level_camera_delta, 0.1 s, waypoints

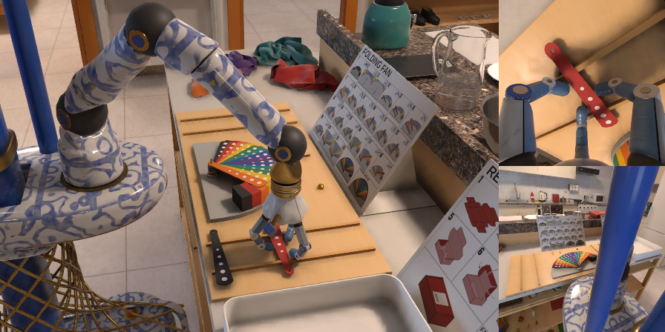R 61 754 894, -1 100 0, -61 -1 79, 40, tips 0 -28 133, 25 14 133, -24 14 133. Base. Camera 1573, -1 52 85, 100 2 0

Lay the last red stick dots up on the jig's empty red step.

R500503500500501499501t500501500i500500500m500501500 B500500500
